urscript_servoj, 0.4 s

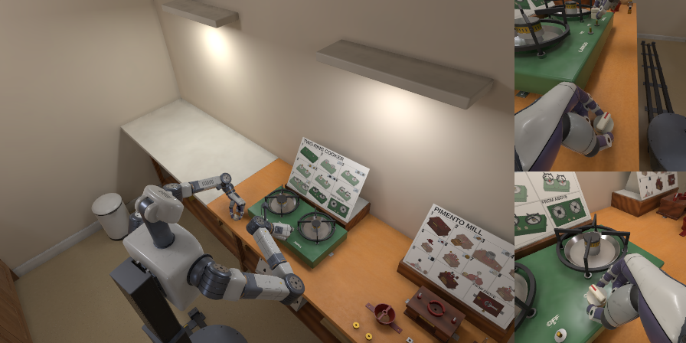R joints 44 29 -62 111 2 -105 133, 583 -142 962, 53 22 -82, 38 -93 0, 17, tips 16 24 124, 15 67 125, 7 45 63, -10 43 57, -21 41 52. L joints 63 32 -79 47 127 -81 -56, 551 190 874, -55 -21 -81, -35 94 0, 16, tips 16 -25 124, 15 -67 125, 7 -45 65, -10 -42 57, -22 -41 52. Torso joints 759. Base. Camera -265 -845 2323, 53 53 -66, 63 -77 -11
servoj([0.7711, 0.5019, -1.0762, 1.9292, 0.0386, -1.8276, 2.3216]) # right
rq_move(209) # right
set_thumb([0.016, 0.024, 0.124]) # right
set_index([0.015, 0.067, 0.125]) # right
set_middle([0.007, 0.045, 0.063]) # right
set_ring([-0.010, 0.043, 0.057]) # right
set_little([-0.021, 0.041, 0.052]) # right
servoj([1.1000, 0.5660, -1.3819, 0.8226, 2.2113, -1.4053, -0.9688]) # left
rq_move(212) # left
set_thumb([0.016, -0.025, 0.124]) # left
set_index([0.015, -0.067, 0.125]) # left
set_middle([0.007, -0.045, 0.065]) # left
set_ring([-0.010, -0.042, 0.057]) # left
set_little([-0.022, -0.041, 0.052]) # left
set_torso([0.759])
set_base([0.000, 0.000, 0.0000])

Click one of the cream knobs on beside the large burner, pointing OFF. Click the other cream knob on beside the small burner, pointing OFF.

servoj([0.7671, 0.5026, -1.0846, 1.9277, 0.0308, -1.8212, 2.3175]) # right
rq_move(250) # right
set_thumb([0.017, 0.039, 0.121]) # right
set_index([0.017, 0.052, 0.121]) # right
set_ring([-0.010, 0.042, 0.057]) # right
set_little([-0.021, 0.041, 0.051]) # right
rq_move(252) # left
set_thumb([0.016, -0.030, 0.123]) # left
set_index([0.016, -0.061, 0.124]) # left
set_ring([-0.010, -0.042, 0.058]) # left
set_little([-0.021, -0.041, 0.052]) # left
set_base([0.000, 0.000, 0.0006])
